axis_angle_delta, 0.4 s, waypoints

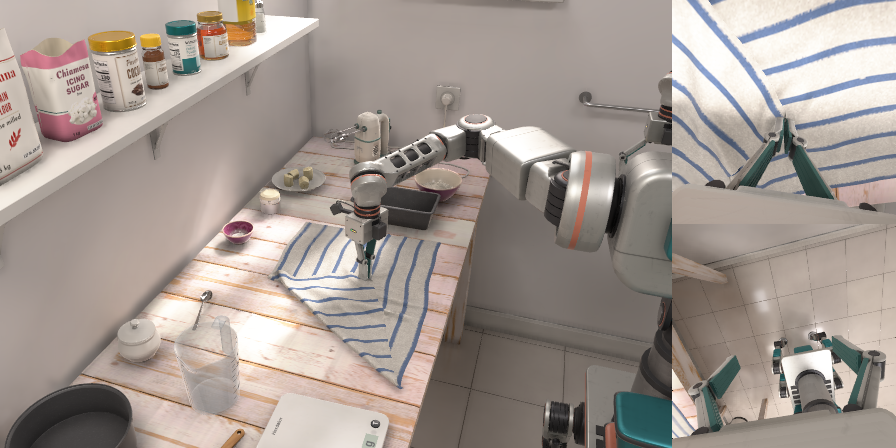R 489 74 996, 0 0 -100, 0 -100 0, 144. L 94 738 818, -1 1 -100, 92 -39 -1, 3. Camera -1096 384 1720, 80 29 -52, 34 -94 -1

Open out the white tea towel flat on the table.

right position: 0.0 0.0 0.0; gripper: 14.4
left position: -0.1 0.0 1.8; rotation: 0.76 0.65 -0.05 0.1; gripper: 0.5
